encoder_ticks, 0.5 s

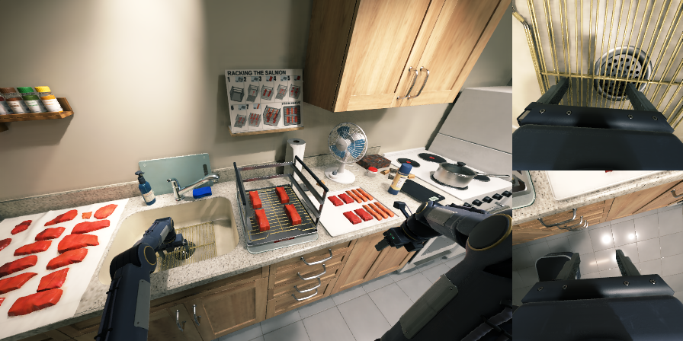R joints 38 15 -13 92 2 49 -53, 376 -551 314, 26 0 -97, 0 -100 0, 68. L joints 17 86 -3 27 -18 62 0, 657 342 19, 0 0 -100, 15 -99 0, 110. Torso joints 582. Base. Head -8 32. Camera 62 -13 887, 84 -12 -53, -14 -99 0
2477,2213,1905,3096,2075,2603,1447,68,2238,3029,2013,2356,1839,2752,2048,110,582,0,0,2048,1958,2413

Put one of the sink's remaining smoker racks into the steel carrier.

2477,2213,1905,3096,2075,2603,1447,68,2238,3033,2014,2348,1839,2758,2047,94,582,0,0,2048,1958,2413
